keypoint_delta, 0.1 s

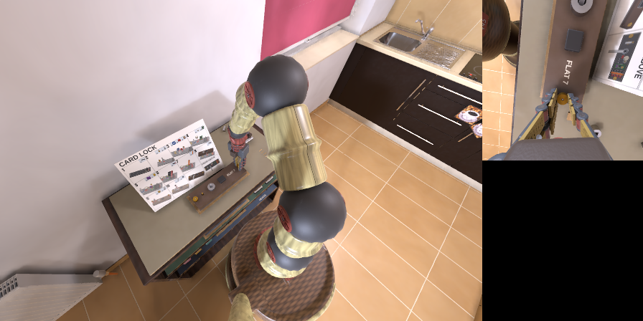R -10 829 504, 1 100 -1, -82 1 58, 22. Base. Camera 905, 0 84 54, 100 0 0

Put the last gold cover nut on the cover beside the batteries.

R501503500479499493519499506 B500500500
